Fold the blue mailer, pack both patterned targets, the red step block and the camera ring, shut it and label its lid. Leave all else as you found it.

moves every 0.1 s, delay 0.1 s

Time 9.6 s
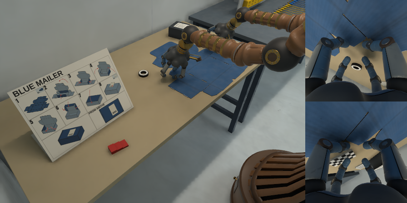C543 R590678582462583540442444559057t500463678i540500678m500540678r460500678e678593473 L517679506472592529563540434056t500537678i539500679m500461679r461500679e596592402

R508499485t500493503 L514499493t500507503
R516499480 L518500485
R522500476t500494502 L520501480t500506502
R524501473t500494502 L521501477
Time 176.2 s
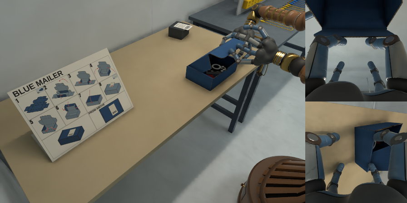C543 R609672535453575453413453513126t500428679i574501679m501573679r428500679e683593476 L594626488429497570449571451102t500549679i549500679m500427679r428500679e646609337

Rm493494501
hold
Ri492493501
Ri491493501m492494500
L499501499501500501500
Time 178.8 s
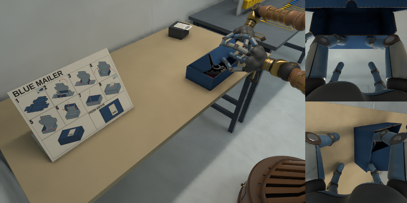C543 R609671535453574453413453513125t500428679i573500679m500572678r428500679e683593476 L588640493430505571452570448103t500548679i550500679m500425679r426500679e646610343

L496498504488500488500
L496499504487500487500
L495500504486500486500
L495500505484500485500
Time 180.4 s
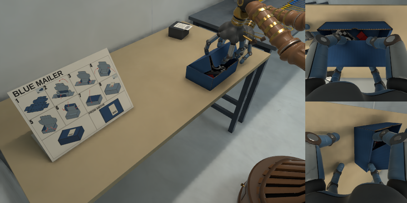C543 R609671535452574453413453513125t500428679i573500679m500572678r428500679e683593476 L582650500488598514498513401110t500552680i552502680m498422678r422498678e632603397

L500504497m505508501r507505501
Lm506510501r509506501
Rm493494500 Lm506512500r510507500
Ri487492499 Lm505513500r510507500
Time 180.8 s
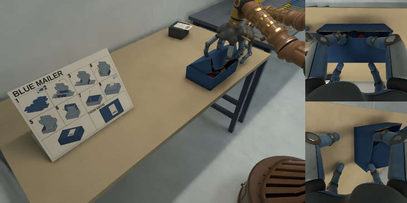C543 R609671535452574453413453513125t500428679i573500679m500572678r428500679e683593476 L582651500490599511499511401109t500552680i552502680m500424679r425499679e631602399

hold
hold
hold
Rm492494501 L503516495501500502500
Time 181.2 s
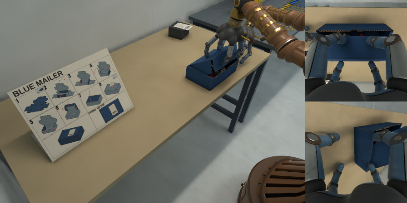C543 R609671535452574453413453513125t500428679i573500679m500572678r428500679e683593475 L582651500490599511499511401104t500552680i552502680m503429680r428503680e631602399

L506528492503500504500
L511527486
L514520482500499501500
Rm493494500 L514517484m494490499r492493499
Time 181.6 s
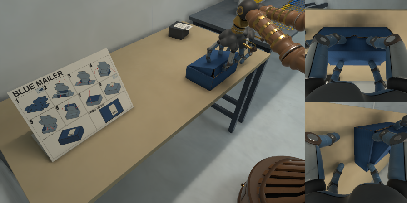C543 R609671535452574453413452513125t500428679i573500679m500572679r428500679e683593475 L584658497486598515498515401098t500551679i552502680m504433680r431505679e634605392

L511516487499500500500m490489499r489489499
L507514492m489488499r488490499
L503512496m493488498r489492498
Ri487492500 L500508498m499490499r493498499
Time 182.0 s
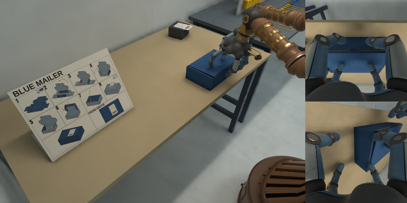C543 R609671535452574453413452513125t500428679i573500679m500572679r428500679e683593475 L589665492485598515498515401106t500550679i552502680m495424679r422496679e637607385

Lm507496500r500505500
hold
Ri486492499 L500501499m510513501r512510502
R502504500t500503500i493496500m496497500r503500500 L500499498t500497500i495498499m503505501r505505501
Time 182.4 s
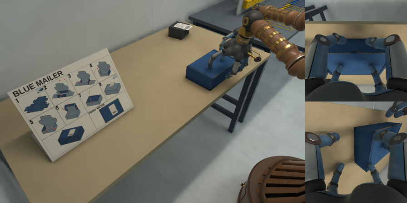C543 R609671535452574453413452513125t500428679i573500679m500572679r428500679e683593476 L589666492485598515498515401114t500550679i552502680m496416678r417494678e637607384

R506490507504501497500t500508500i498499500m499499500r508500500 L498485497t500491500i489498499m501508501r509502501
R510475517507501499500t500512500i499500500m499500500r512500500 L496471496t500487500i486499499m498510500r511500500
R504476529515502503500t500512500i503502500m502501500r512500500e502503493 L498474496t500487500i487500500m499512500r512500500
R498488538522504506500t500512500r512500500e503504492 L500486497t500487500i488500500m500512500r512500500
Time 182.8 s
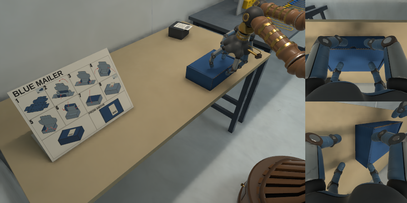C543 R611667539453577457413453512116t500435679i570499679m498571679r435500679e684594474 L588660492486598515498515401095t500541679i543500679m500426679r427500679e636607385

R493496543525505508500t500512500r512500500 L501492498t500488500i487500500m500512500r512500500
R490499544525505509500t500512500r513500500 L500493499t500494500i492500500m500512500r512500500
R488501543526505509500t500512500r513500500 L500494500t500496500i494500500m500512500r512500500
R488501543526505509500t500512500r513500500 L500495500i496500500m500512500r512500500
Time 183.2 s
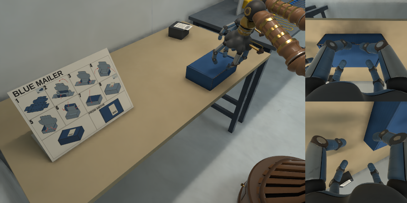C543 R608664559442581487419442499101t500451679i572500679m500572679r449500679e687596471 L588655491486598515498515401065t500527679i529500679m500441679r442500679e636607385

R488501542526505510500t500512500r513500500 L500494499m500512500r512500500
R489502542527506510500t500511500r513500500 L500494499m500512500r512500500
R488502542527506510500t500505498i488500499m500488499r509500497 L500494499m500512500r512500500
R488501542526506509500t500502500i498500500m500498500r503500500 L500494498m500512500r513500500
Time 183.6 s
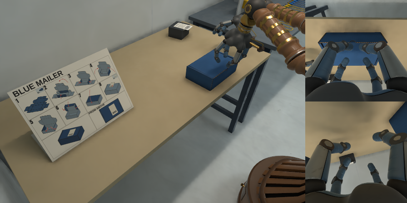C543 R602665579432571520426435480086t500466679i573500679m500572679r465500680e690598469 L588653491486598515498514401049t500525679i525500679m500456679r457500679e636607386

R489501540524506509500t500502500i495500500m500495500r502500500e493493511 L500495498m500513500r513500500
R490501534522505508500t500502501i493500500m500493500e494492516 L501496499m500512500r511500500
R495501519513504504500i488500500m500488500e499495513 Lt500496498i494500497m500504498r504500498
R501500506505503501500i488500500m500488500 L500498499t500500499i500500499m500505499r504500499
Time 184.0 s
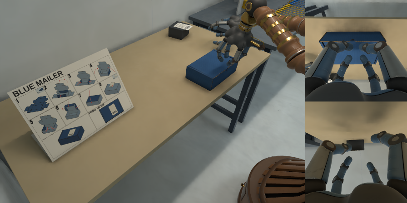C543 R596665597426550546433437461075t500470679i565500679m500565679r470500679e688596474 L588651491486598514498514401035t500525679i525500679m500470679r471500679e636607386

Ri488500500m500488500 Lt500501500i501500500r502500500
Ri488500500m500488500
Ri488500500m500488500
Ri488500500m500488500
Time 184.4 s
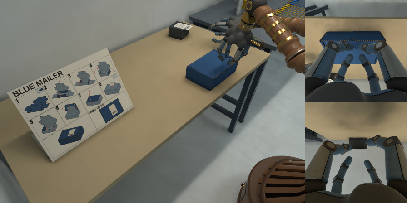C543 R596665599427547550433438460059t500470679i550500679m500549679r470500679e689596475 L588650491486598514498514401030t500525679i524500678m500475678r475500679e636607386

Ri487500500m500487500
R500499499i487500500m500488500 L500500499
Rt500507497i490500496m500490496r511500496
R500498499t500515493i482500490m500481490r522500489
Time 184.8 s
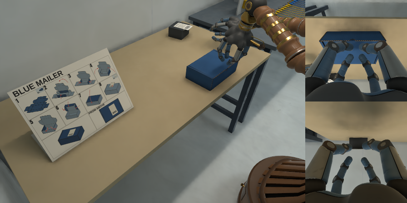C543 R596665599427547550433438460045t500470679i535500679m500535679r470500679e689596475 L588650491486598514498514401030t500525679i524500679m500475678r475500679e636607386

Rt500499500i499500500m500499500r500501500
Rt500493503i503500504r490500504
Rm500507505r486500506 B502501500
B509503501
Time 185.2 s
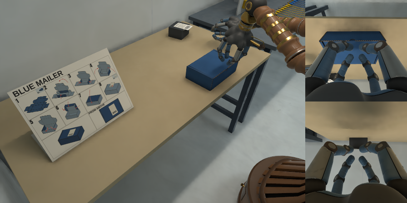C543 R596665599427547550433438460034t500474677i528500677m500527677r477500676e689596475 L588651491486598514498514401030t500525679i524500679m500475678r475500679e636607386

B520505502
R498501500500500500500t500499500 B530507502
R497502501 B536510502
B539511503
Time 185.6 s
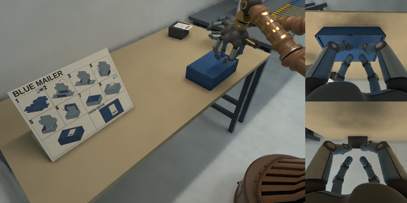C543 R589665603427547549433438460039t500471679i530500679m500530679r471500678e681595480 L581650494485598515498515401030t500525679i524500679m500475678r475500679e629607391

B540511504
B537510503
B531508502
B522506502
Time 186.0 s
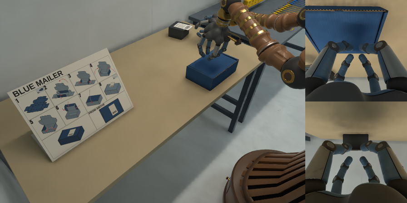C543 R571666611426547549433438459040t500470679i530500679m500530679r470500679e666596488 L564651503486598514500514401030t500525679i524500679m500475678r475500679e614607399

B512504501
hold
hold
L501499499
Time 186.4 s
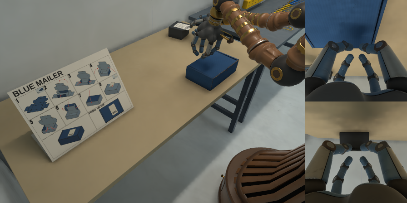C543 R564666614426547548433438459040t500470679i530500679m500530679r470500679e660596491 L558651506486598514500514401030t500525679i524500679m500475678r475500679e608607402

hold
hold
hold
hold
